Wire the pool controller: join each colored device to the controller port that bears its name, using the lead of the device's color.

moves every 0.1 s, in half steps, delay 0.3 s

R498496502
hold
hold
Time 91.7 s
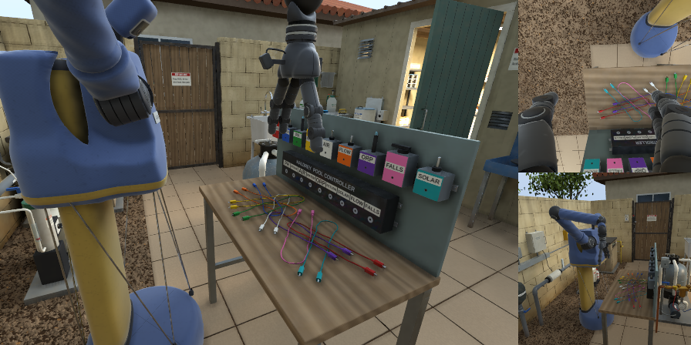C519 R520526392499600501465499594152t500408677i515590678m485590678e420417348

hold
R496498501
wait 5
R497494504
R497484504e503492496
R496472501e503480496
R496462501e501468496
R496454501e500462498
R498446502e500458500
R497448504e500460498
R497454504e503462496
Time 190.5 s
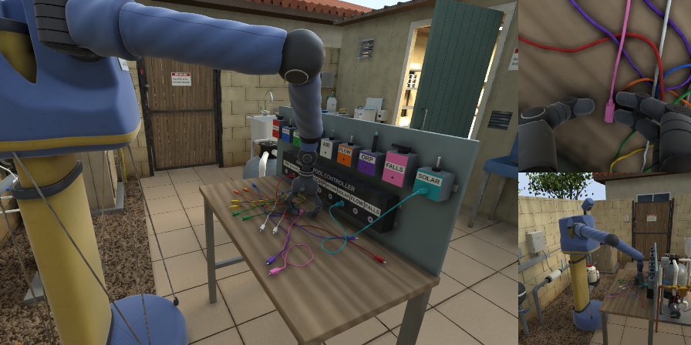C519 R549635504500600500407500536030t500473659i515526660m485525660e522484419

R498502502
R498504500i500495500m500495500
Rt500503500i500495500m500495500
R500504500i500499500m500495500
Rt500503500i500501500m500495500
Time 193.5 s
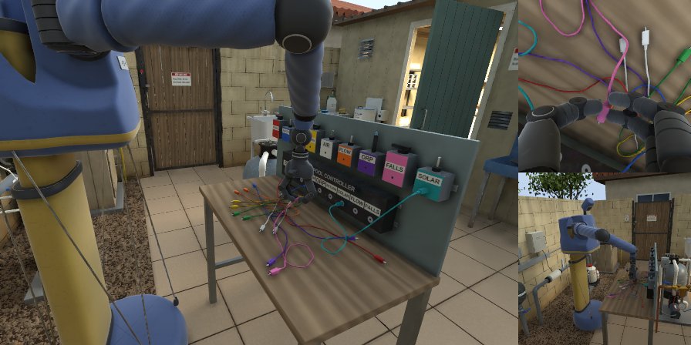C519 R539609480502600501419501559005t500486658i515514657m485513660e516468387

R552486402500524502500e470496435
R563492409500524500500
R579502422498526498500
R588512438498528500500
R597518462500526500500
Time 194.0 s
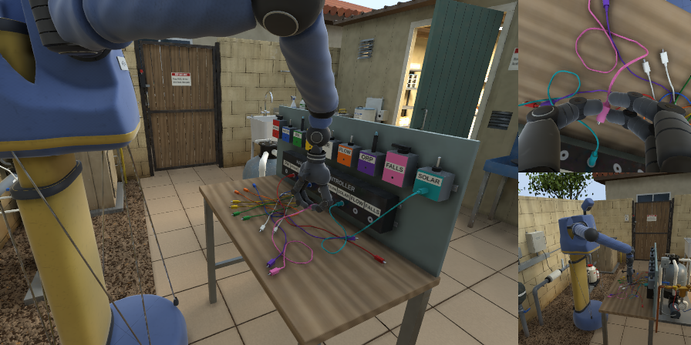C519 R552604453501600502435499576005t500486658i515514657m485513660e507464367

R598522481500524498500e524522544
R586522499498518498500
R567516511499510496500
R544510515499506496500
R524502511
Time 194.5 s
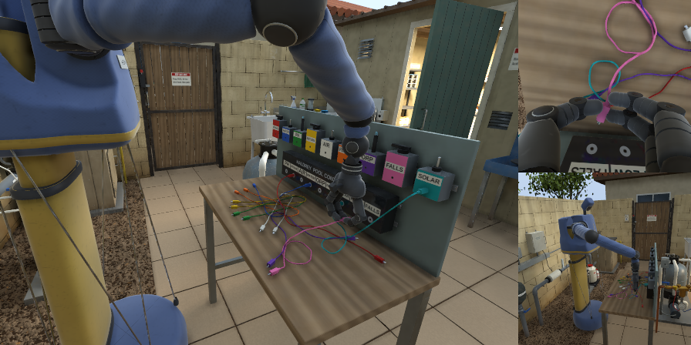C519 R577610444500600502453499588005t500486658i515514657m485513660e511469373

R509500508
hold
hold
hold
hold
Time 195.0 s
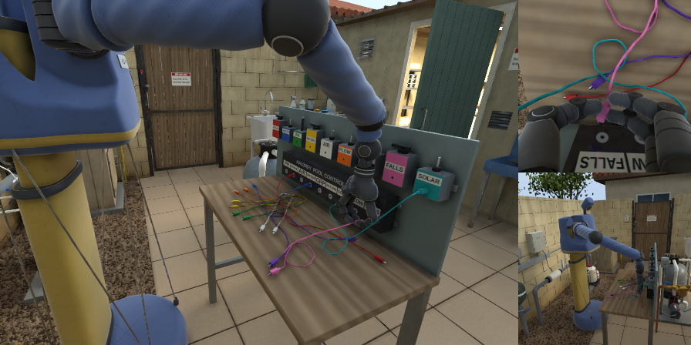C519 R584612446502600501456500590005t500486658i515514657m485513660e513472378

hold
R502496502500496500500
R505496505500490502500
R511496508498482502500
R516498511498480502500
R518498512498482502500
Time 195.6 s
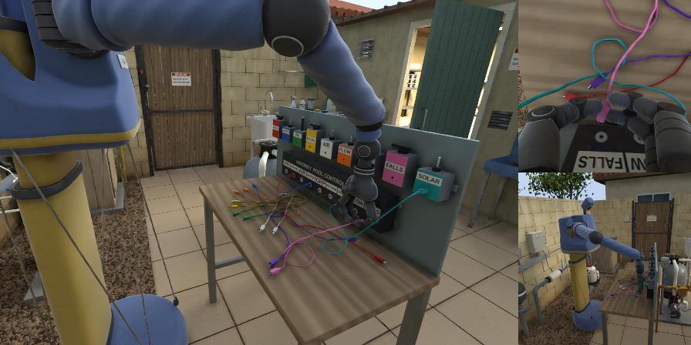C519 R585612446501600501453499588005t500486658i515514657m485513660e513471380

R518496512498488500500
R515496509500494500500
R511496508
R509496506
R509494504
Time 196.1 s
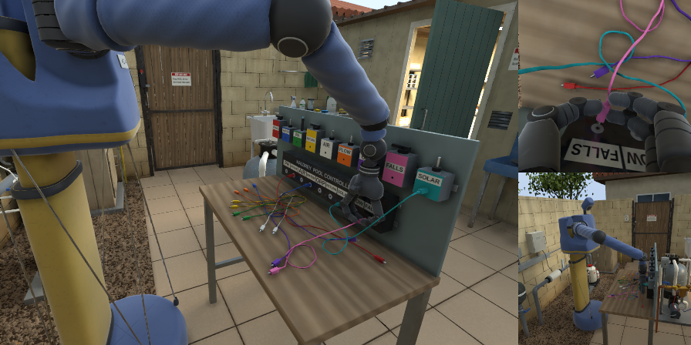C519 R590612449500600500442500581005t500486658i515514657m485513660e516471387

R505494503
hold
hold
R510494502501500496500t500519487i500489495m500479489
R516492503504500493500
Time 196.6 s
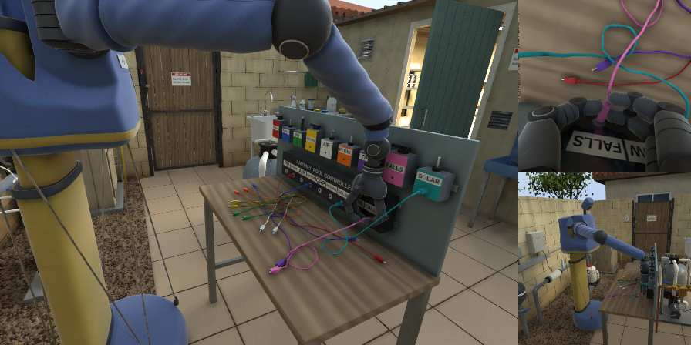C519 R592612450499600500441499581005t500486658i515514657m485513660e517472389

R518490504
R517492505503500496500
R515492507t500519486i500488494
hold
R513492507
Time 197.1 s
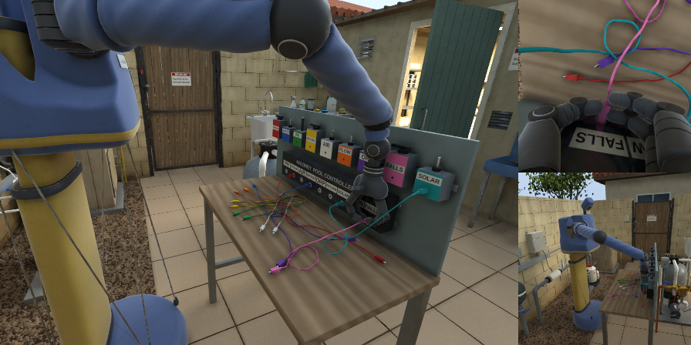C519 R594612450502600502440500580004t500487659i515514658m485514661e516472388

hold
Rm500478488
R507492505t500512491i500494497m500485492
R503494505t500498497i500504500m500500496
R500494502500500500500t500487501i500511502m500510498
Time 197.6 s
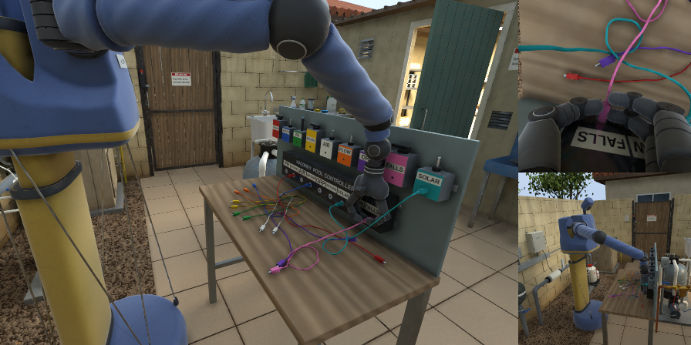C519 R594612449503600502440500580004t500487659i515514657m485514662e516472387

R496496501t500485502i500512503m500512499
R492496500t500487501m500512500
R492492500t500495499i500504501m500505500
R492474498500502500500t500500499m500501500
R492454498500504500500
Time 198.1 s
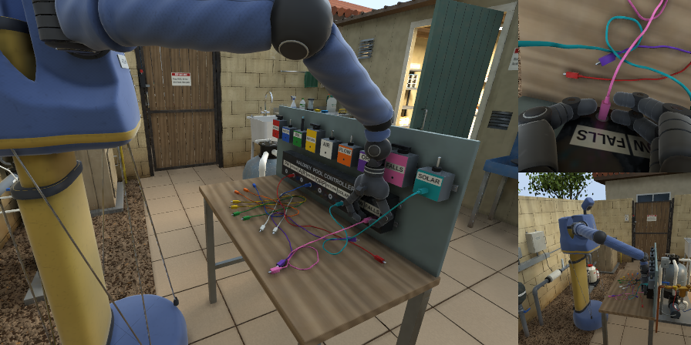C519 R594612450503600502440500580031t500472659i515525660m485526660e516472387

R488418500500506500500
R480388500500512502500
R475368505500518502500e489436475
R467364510500524502500e489434482
R462362515498532502500
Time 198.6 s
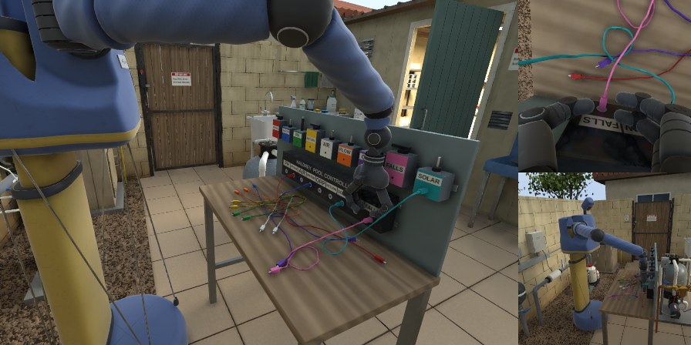C519 R591593449503600502446500584030t500473658i515526660m485526660e514464380

R455366520499542504500
R442378527499554504500
R432392533499564504500e490464490
R423424538499570504500e493474495
R418460541499572506500e498490500
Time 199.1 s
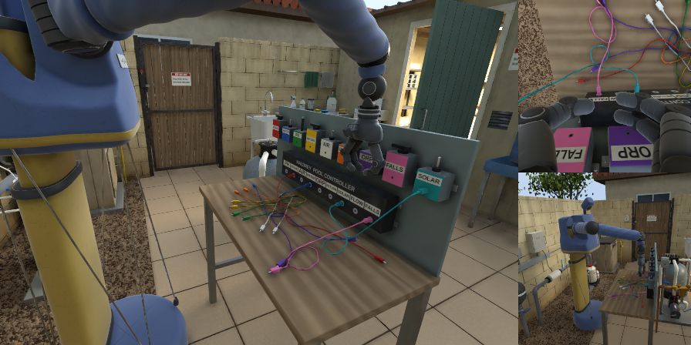C519 R581562453504600501476500597030t500473658i515526660m485526660e509449371

R418508541501572506500e503496507
R423550540501570504500e506494513
R432588535499562504500e512512521
R445612530502552502500e516546520
R456626524502542502500e517570516
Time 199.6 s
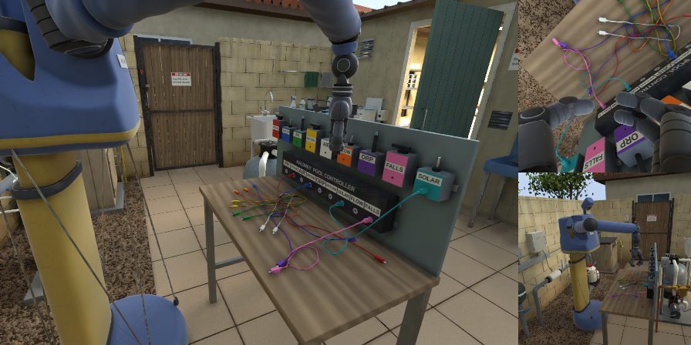C519 R561557462502600500540500592030t500473658i515526660m485526660e507443371

R466632518502536500500e517578518
R473632515502530500500e515584519
R475630513502526500500e512582521
R477630512502522498500e510586520
R486624509502518498500e506582520
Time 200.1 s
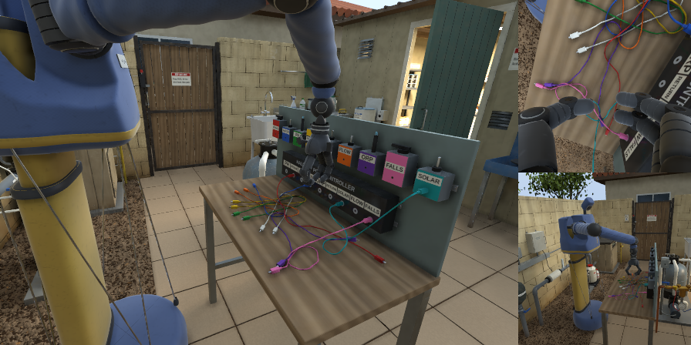C519 R550590468500600499572501569030t500473658i515526660m485526660e512459377

R489610504500514498500e501586515
R493588503500510498500e498572510
R496560501e498548508
R498534500500502498500e499528506
R500514502e498512500
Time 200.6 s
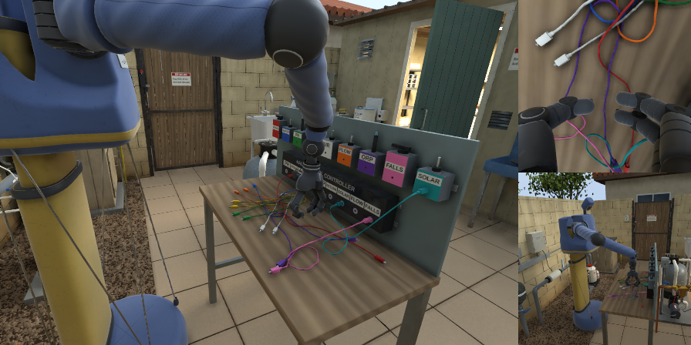C519 R547622470499600499582501557030t500473658i515526660m485526660e514480383

R498502502
hold
hold
R502506502t500504500i500497500m500497500
R503518505t500505500i500495500m500495500
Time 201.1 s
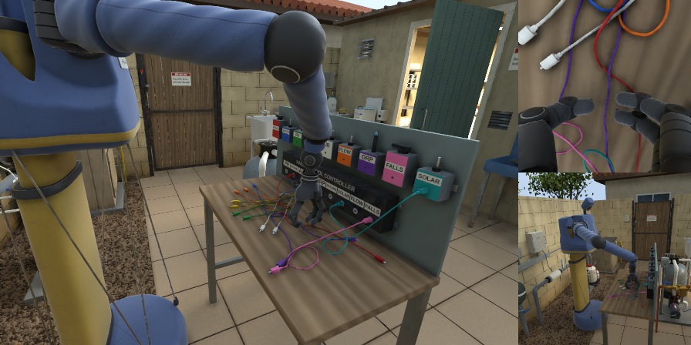C519 R547627470500600500583500556030t500473658i515526660m485526660e514483384

R503528505502500500500t500505500
R503534505t500503500i500495500m500495500
R502528502t500502500i500495500m500495500
R500516502t500502500i500495500m500495500
R498506502t500503500i500495500m500495500
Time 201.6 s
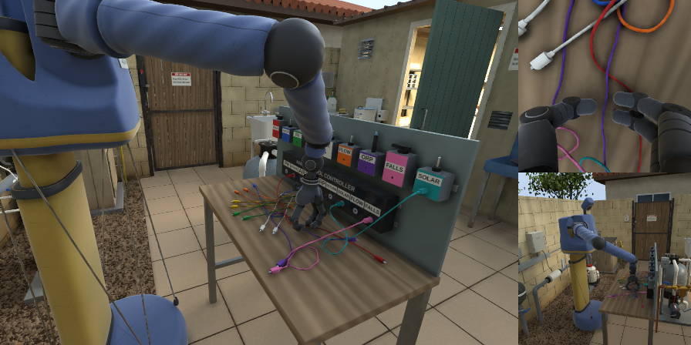C519 R548633471499600500583500556020t500478659i515521660m485521660e514487386

Rt500504500i500495500m500495500
Rt500504500i500495500m500495500
Rt500504500i500495500m500495500
Rt500504500i500495500m500495500
Rt500504500i500495500m500495500
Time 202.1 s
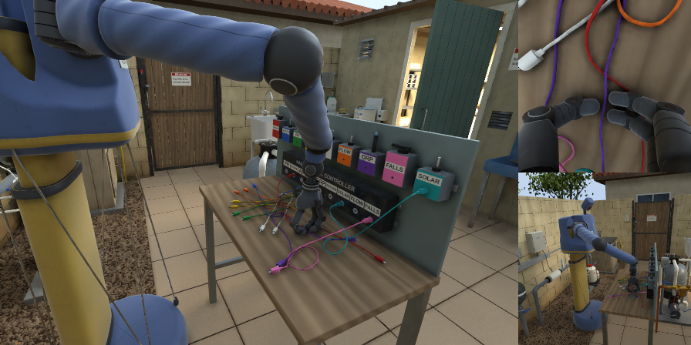C519 R548636471500600500583500556009t500482659i515514660m485513660e514489386

Rt500504500i500495500m500495500
Rt500504500i500495500m500495500
Rt500505500i500495500m500495500
R496498501t500501499i500499499m500499499
R493492503t500504497i500496498m500496498
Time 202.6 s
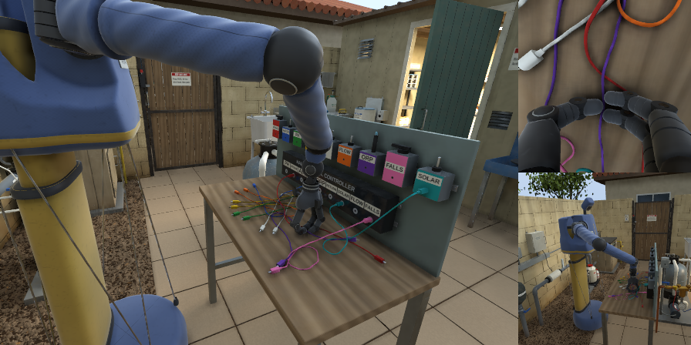C519 R548636471500600501583500556000t500487659i515507661m485507661e514488386

R488484508500498500500t500508495i500493496m500493496
R474476519500494498500t500511494i500491495m500491495
R457476530500490500500
R447482538498488500500t500509495m500493496
R447486542498488500500
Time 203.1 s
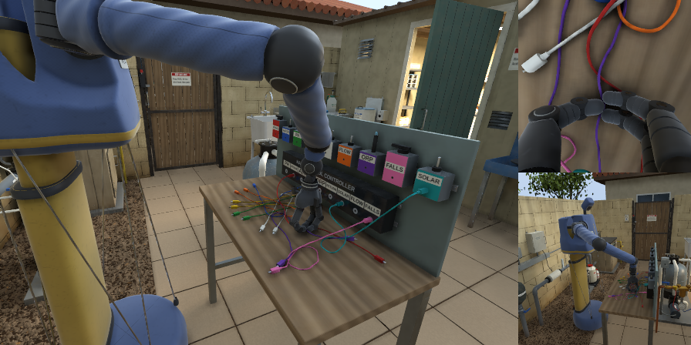C519 R544633474500600501581499559000t500489658i515506660m485505660e514487386

R447490542500490500500e510500522
R445494540500490500500e509504524
R445496542500490502500e509508528
R444494544500490502500e508506530
R445498542500490500500e508508532
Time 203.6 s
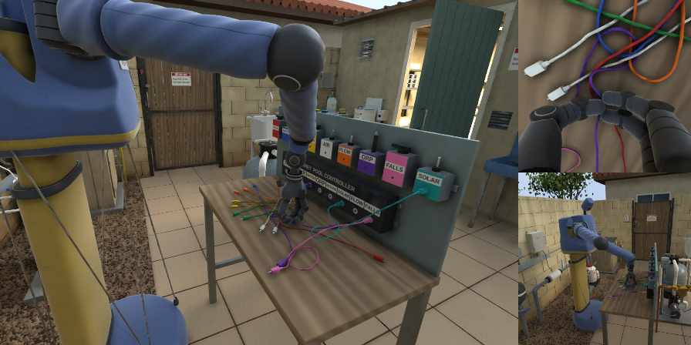C519 R530631484501600500574499567000t500489658i515506660m485505660e516487391

R447498542500490500500
R452498537500492500500
R457500532500492500500
R471498523
R481498515500498500500
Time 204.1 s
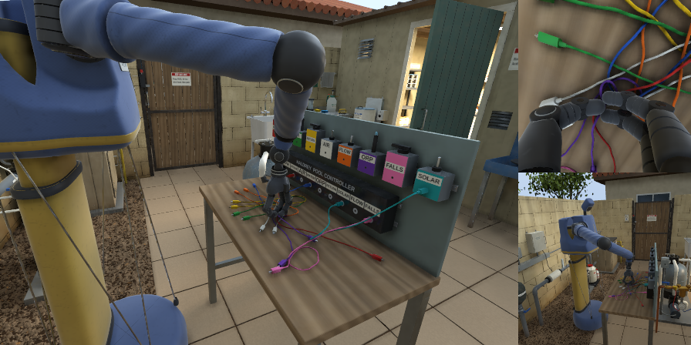C519 R518630494500600500569500572000t500489658i515506660m485504660e518489399

R488498508
hold
hold
hold
hold
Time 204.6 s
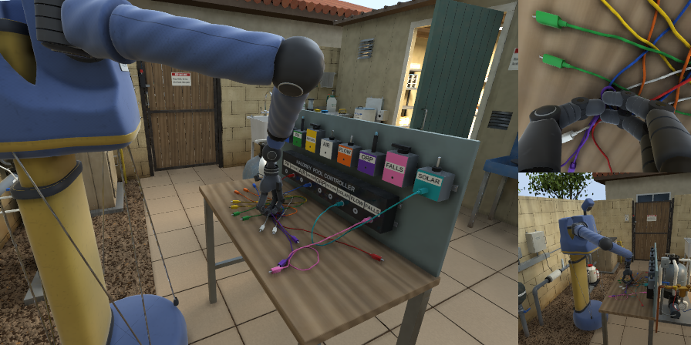C519 R513631497500600500567499574000t500489658i515506660m485504659e519490402

Rt500507495i500495496m500496497
Rt500498498i500505499m500506499
Rt500488500i500516500m500517501
Rt500484501i500519501m500521501
Rt500485501i500516501m500518501
Rt500493500i500508500m500509500
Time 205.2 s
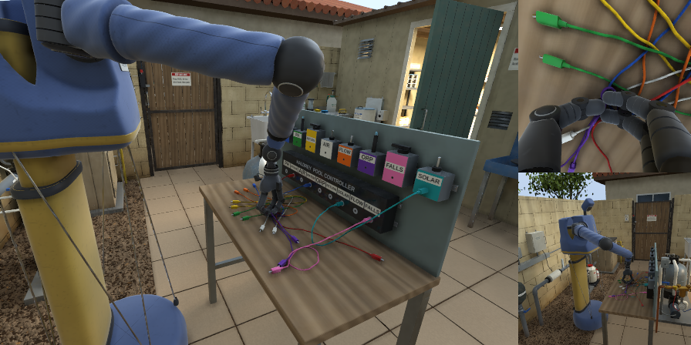C519 R513631497500600500567500574000t500488657i515508659m485507658e519490402

Rt500498500i500503500m500503500
hold
hold
hold
hold
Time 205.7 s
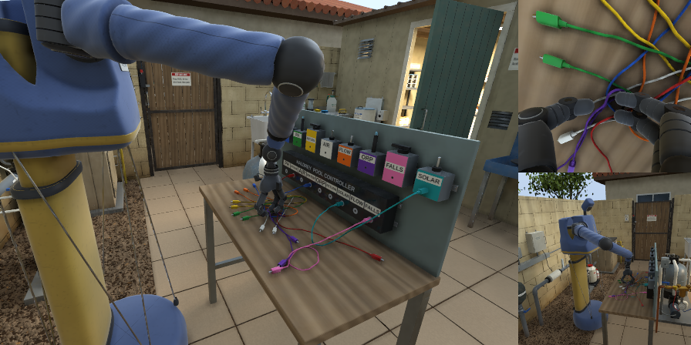C519 R513631497500600500567500574030t500473658i515525660m485526660e519490402

hold
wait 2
R496488499
R493472496
R492442490500502500500e500464480
R494410480500504500500e499442465
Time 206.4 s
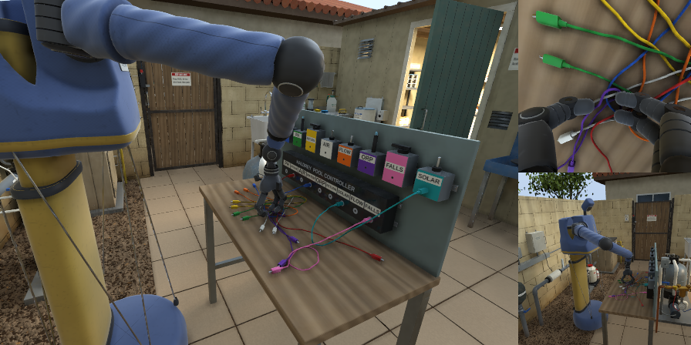C519 R513629497500600500567500574030t500473658i515525660m485526660e519490402

R502390472500508500500e494434450
R511382465500510502500e489432443
R521380457500512502500e484428438
R528386451498514502500e480432435
R536398440498516502500e474440427
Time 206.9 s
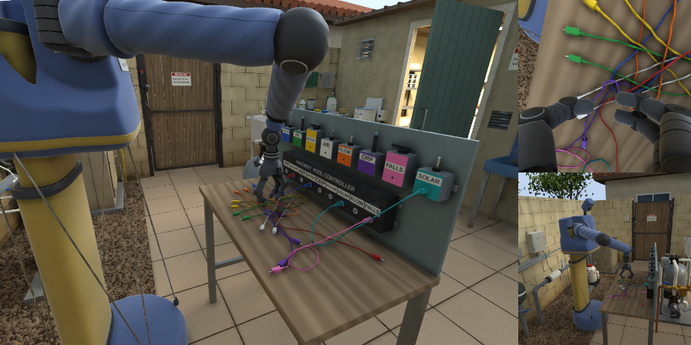C519 R514607491501600501571499571030t500473658i515525660m485526660e517475391

R543414425500518502500
R547458418500520500500
R547518418498520500500
R540572431498518502500e482536460
R533602449498514500500e491550482
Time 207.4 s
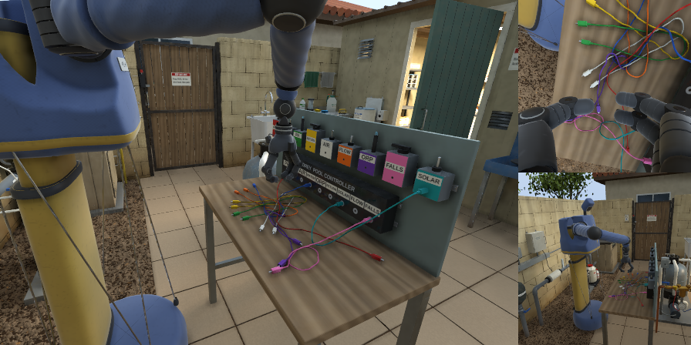C519 R525584473500600501581499559030t500473658i515525660m485526660e509462371

R521614465498508498500e497560495
R511618476498506498500e500562502
R507604483500506498500e500560508
R502588490e500552508
R499566496500502498500e500542508
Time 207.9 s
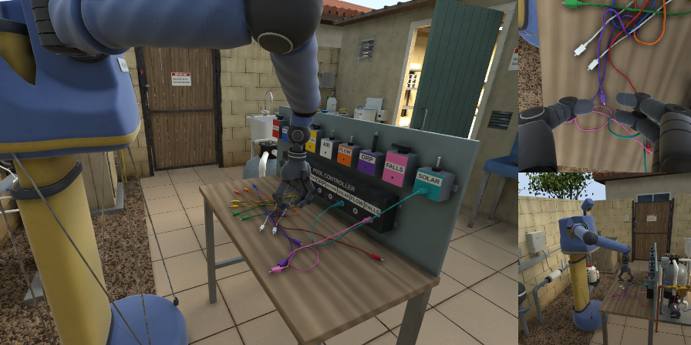C519 R533611460499600500587501549030t500473658i515525660m485526660e507474366

R498542500e501526506
R500520502
R497506504
hold
R498496502
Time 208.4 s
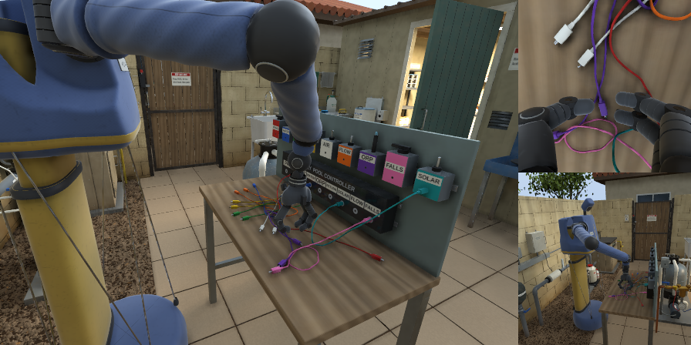C519 R534627458499600500588501547030t500473658i515525660m485526660e508483369

hold
hold
R498502498498492502500
R502508492497480505500
R502518488492468511500
R503526486489462512500
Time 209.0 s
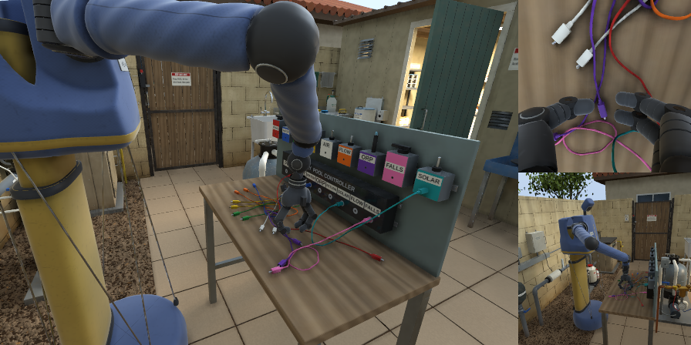C519 R534628458499600500587501549030t500473658i515525660m485526660e508483369

R505528495492470511500
R508524502495484505500e515510538
R507512505498494502500
R506502509498498500500
R505496507
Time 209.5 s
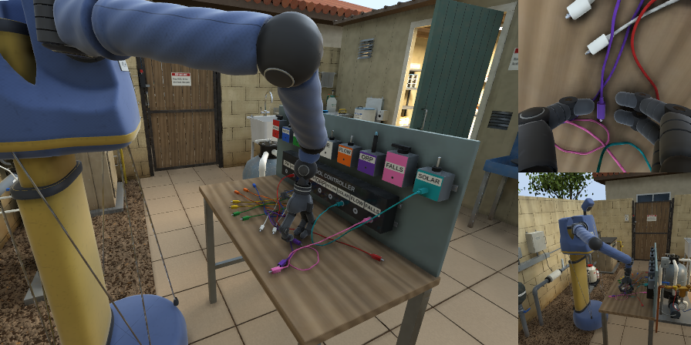C519 R536635455491599492571512569030t500473658i515525660m485526660e512485379

hold
hold
hold
hold
R498500502502500498500t500506500i500495500m500495500
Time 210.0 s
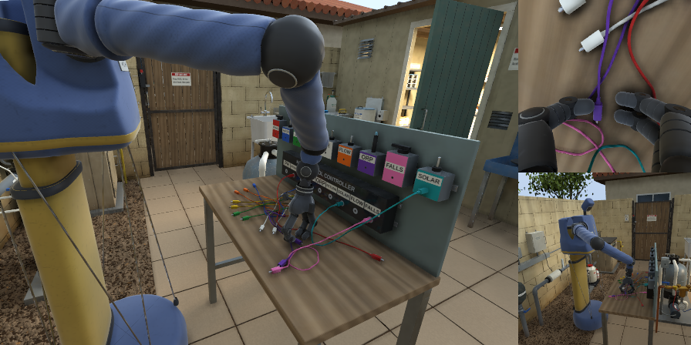C519 R537635457491599491571512570030t500473658i515525660m485526660e513485381

R498502502503500496500
R496502499503500496500t500501500i500495500m500495500
R496502499503500496500i500495500m500495500
Ri500496500m500496500
Ri500496500m500496500
Ri500496501m500496501
